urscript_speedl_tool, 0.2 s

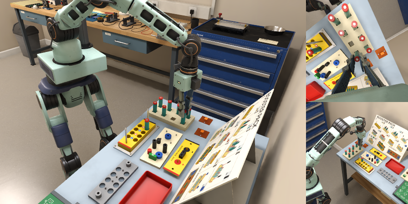R 143 556 757, 1 100 0, 76 -1 65, 17. Base. Camera 1488, 1 56 83, 100 -3 0

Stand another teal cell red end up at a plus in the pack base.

speedl(in_tool([0.017, -0.080, -0.084, 0.01, 0.02, 0.00]), a=5)
rq_move(239)
set_base([0.000, 0.000, 0.00])
